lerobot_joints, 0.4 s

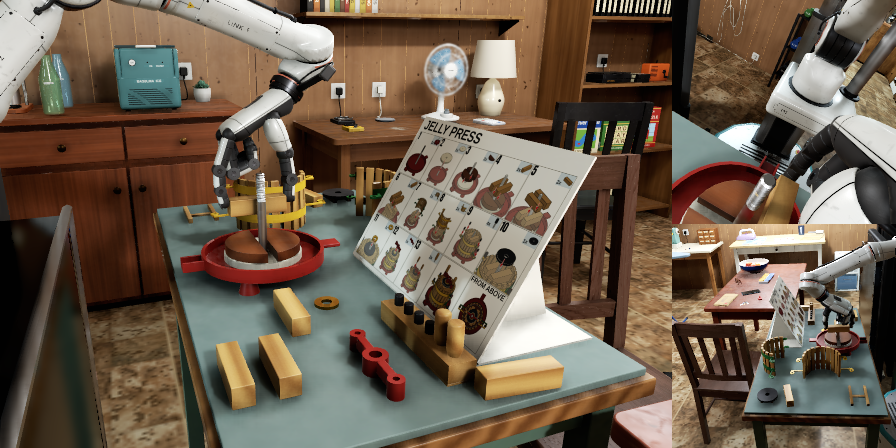R joints -3 34 78 -56 137 138, 545 -24 149, -2 -18 -98, -100 6 1, 69, tips 22 4 177, 22 123 178, 9 64 89, -14 61 80, -31 59 72. Torso joints 400. Base. Camera 225 -959 414, 44 84 -31, 89 -46 0
{"j1.pos": -3.1, "j2.pos": 33.6, "j3.pos": 77.6, "j4.pos": -56.1, "j5.pos": 137.2, "j6.pos": 138.2, "grip.pos": 50, "thumb_x.pos": 21.7, "thumb_y.pos": 3.6, "thumb_z.pos": 177.2, "index_x.pos": 21.8, "index_y.pos": 123.4, "index_z.pos": 178.3, "middle_x.pos": 9.0, "middle_y.pos": 63.7, "middle_z.pos": 88.7, "ring_x.pos": -14.2, "ring_y.pos": 60.8, "ring_z.pos": 79.8, "little_x.pos": -31.1, "little_y.pos": 59.1, "little_z.pos": 72.3, "t1.pos": 400.4, "forward.pos": 0.0, "left.pos": 0.0, "turn_left.pos": 0.0}

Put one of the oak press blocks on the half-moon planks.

{"j1.pos": -2.3, "j2.pos": 35.0, "j3.pos": 79.0, "j4.pos": -51.2, "j5.pos": 131.8, "j6.pos": 143.1, "grip.pos": 39, "thumb_x.pos": 22.5, "thumb_y.pos": 19.1, "thumb_z.pos": 178.0, "index_x.pos": 22.6, "index_y.pos": 108.4, "index_z.pos": 178.4, "middle_x.pos": 9.0, "middle_y.pos": 63.3, "middle_z.pos": 88.9, "ring_x.pos": -14.5, "ring_y.pos": 60.5, "ring_z.pos": 79.9, "little_x.pos": -30.5, "little_y.pos": 59.0, "little_z.pos": 72.3, "t1.pos": 400.5, "forward.pos": 0.1, "left.pos": 0.1, "turn_left.pos": 0.0}
